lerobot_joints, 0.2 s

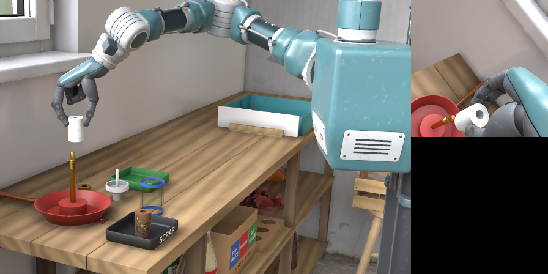R joints 113 46 -109 105 71 -65 65, 598 -133 212, 1 -1 -100, 100 0 1, 23, tips 15 27 124, 24 65 125, 6 65 125, -10 42 56, -22 42 51. Torso joints 623. Base. Camera 306 1106 502, 1 -97 -25, -100 -2 4
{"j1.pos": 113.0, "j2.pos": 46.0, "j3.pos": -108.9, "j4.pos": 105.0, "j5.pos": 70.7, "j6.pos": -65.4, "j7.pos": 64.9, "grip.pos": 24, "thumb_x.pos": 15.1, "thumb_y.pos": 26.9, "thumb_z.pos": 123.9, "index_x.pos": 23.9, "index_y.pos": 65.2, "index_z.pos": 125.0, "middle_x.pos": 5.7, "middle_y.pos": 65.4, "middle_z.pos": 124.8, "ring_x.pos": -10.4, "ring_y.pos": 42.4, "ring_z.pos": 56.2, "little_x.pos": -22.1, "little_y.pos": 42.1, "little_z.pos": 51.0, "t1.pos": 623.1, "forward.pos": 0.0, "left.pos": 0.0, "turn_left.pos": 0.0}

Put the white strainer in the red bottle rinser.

{"j1.pos": 112.0, "j2.pos": 43.8, "j3.pos": -109.5, "j4.pos": 104.0, "j5.pos": 69.5, "j6.pos": -64.4, "j7.pos": 66.7, "grip.pos": 9, "thumb_x.pos": 16.1, "thumb_y.pos": 45.9, "thumb_z.pos": 117.9, "index_x.pos": 22.3, "index_y.pos": 55.3, "index_z.pos": 121.9, "middle_x.pos": 5.6, "middle_y.pos": 56.4, "middle_z.pos": 121.8, "ring_x.pos": -10.7, "ring_y.pos": 42.6, "ring_z.pos": 56.0, "little_x.pos": -21.7, "little_y.pos": 42.1, "little_z.pos": 50.9, "t1.pos": 622.4, "forward.pos": -0.1, "left.pos": 0.0, "turn_left.pos": 0.0}
